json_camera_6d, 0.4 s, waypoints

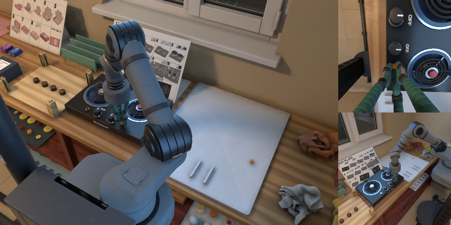R -197 39 1241, -1 71 70, -25 -68 69, 14. Base. Camera 982, 1 -71 -70
{"arm": {"position": [-0.197, 0.039, 1.241], "rotation": [-0.967, 0.174, -0.186, -0.254, -0.679, 0.689], "gripper": 0.014}, "base": [0.000, 0.000, 0.000]}

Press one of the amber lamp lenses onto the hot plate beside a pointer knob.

{"arm": {"position": [-0.198, 0.039, 1.241], "rotation": [-0.967, 0.174, -0.186, -0.254, -0.678, 0.690], "gripper": 0.026}, "base": [0.000, 0.000, 0.000]}
